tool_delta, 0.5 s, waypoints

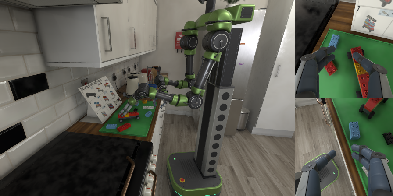R 90 486 1103, -34 80 -50, -90 -12 42, 38, tips 0 -28 145, 12 27 147, -12 27 147. L -179 455 915, -66 74 -16, -8 14 99, 43, tips 0 31 145, 12 -29 147, -12 -30 147. Base. Camera 1460, 0 35 94, 100 0 0

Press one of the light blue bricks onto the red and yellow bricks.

R500500500500500500501t500500500i500500500m500500500 L524453576485498514499t500500500i500500500m500501500 B500500500
